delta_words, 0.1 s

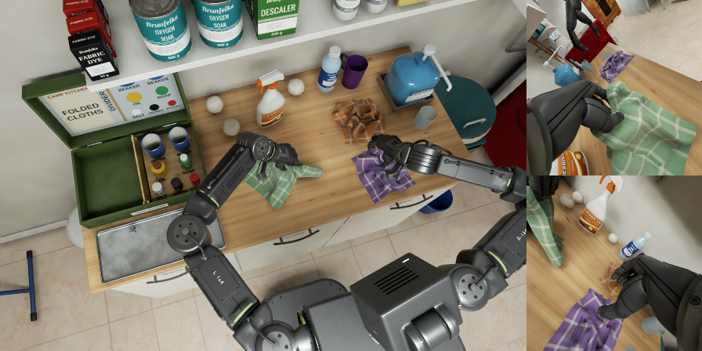R 355 995 457, -1 100 3, -42 -3 91, 53, tips 13 7 105, 18 72 106, 3 72 105, -11 73 102, -24 74 92. L 79 1043 438, 2 100 0, -98 1 -21, 0, tips 17 -36 102, 17 -55 104, 2 -42 108, -10 -40 103, -23 -41 92. Base. Camera 2077, 1 93 37, 100 -1 0

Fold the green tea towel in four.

R right 0 tipaway 0 open 1t500500500i500500500m500500500r500500500l500500500 L up 17 tipaway 0t499478488i500510497m503514492r500499500l500500500 B500500500
